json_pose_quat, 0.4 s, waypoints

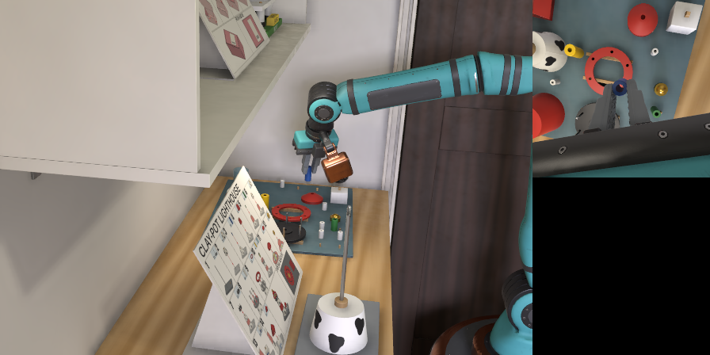R 661 169 922, 28 -24 -93, -64 -76 0, 16. Camera -151 1630 1557, 51 -78 -37, -83 -56 3
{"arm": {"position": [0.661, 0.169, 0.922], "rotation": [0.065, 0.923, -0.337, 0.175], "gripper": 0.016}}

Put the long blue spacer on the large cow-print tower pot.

{"arm": {"position": [0.565, 0.298, 0.989], "rotation": [0.063, 0.923, -0.337, 0.174], "gripper": 0.000}}
